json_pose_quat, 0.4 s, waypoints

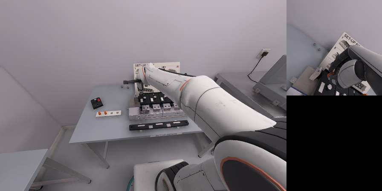R 593 105 992, 16 1 -99, 99 1 16, 4, tips 21 53 177, 33 80 178, 9 77 178, -14 59 85, -30 57 77. Base. Head -6 42. Camera 24 148 1457, 74 -8 -67, -10 -99 0
{"arm": {"position": [0.593, 0.105, 0.992], "rotation": [0.054, 0.700, 0.710, 0.060], "gripper": 0.004, "thumb": [0.021, 0.053, 0.177], "index": [0.033, 0.080, 0.178], "middle": [0.009, 0.077, 0.178], "ring": [-0.014, 0.059, 0.085], "little": [-0.030, 0.057, 0.077]}, "base": [0.000, 0.000, 0.000], "head": [-0.104, 0.733]}

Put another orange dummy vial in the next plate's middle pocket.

{"arm": {"position": [0.619, 0.010, 0.988], "rotation": [0.068, 0.702, 0.705, 0.067], "gripper": 0.000, "thumb": [0.020, 0.055, 0.176], "index": [0.034, 0.079, 0.177], "middle": [0.009, 0.076, 0.178], "ring": [-0.014, 0.058, 0.089], "little": [-0.029, 0.056, 0.080]}}
